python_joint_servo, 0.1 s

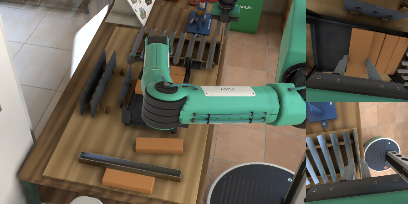R joints 105 76 -108 139 -90 85 -35, 375 -319 122, 0 0 -100, -99 -12 0, 20. L joints 101 31 -108 107 -82 67 -102, 539 66 103, 1 -15 -99, 7 -99 15, 50. Torso joints 640. Base. Camera 252 1129 1121, 19 -68 -71, -96 -29 2
right.servo_j([1.828, 1.329, -1.880, 2.424, -1.579, 1.489, -0.609])
right.gripper.move(0.020)
left.servo_j([1.766, 0.535, -1.889, 1.873, -1.439, 1.168, -1.780])
left.gripper.move(0.050)
torso.move(0.640)
base.move(0.000, 0.000, 0.000)

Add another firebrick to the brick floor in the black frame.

right.servo_j([1.827, 1.357, -1.879, 2.432, -1.589, 1.493, -0.594])
left.servo_j([1.758, 0.528, -1.890, 1.875, -1.446, 1.156, -1.760])
left.gripper.move(0.040)
